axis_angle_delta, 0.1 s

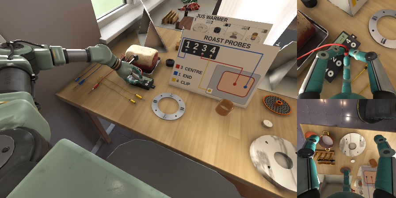R 335 -429 1123, 0 0 -100, 42 91 0, 142, tips 0 -82 147, 71 41 147, -71 41 147. L 565 313 913, 40 -52 -75, -44 -83 34, 14, tips 0 15 146, 15 -5 146, -12 -6 144. Base. Head 25 51. Camera 93 33 1417, 57 27 -78, 43 -90 0

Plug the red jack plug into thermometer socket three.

right position: 0.0 -0.1 0.0; rotation: 0.65 -0.69 -0.32 0.1
left position: 0.2 -0.2 0.3; rotation: 0.80 0.60 0.00 12.8; gripper: 1.8; thumb: 0.0 0.2 0.0; index: 0.2 -0.1 0.0; middle: -0.2 -0.1 0.0
base: 0.0 0.0 0.0
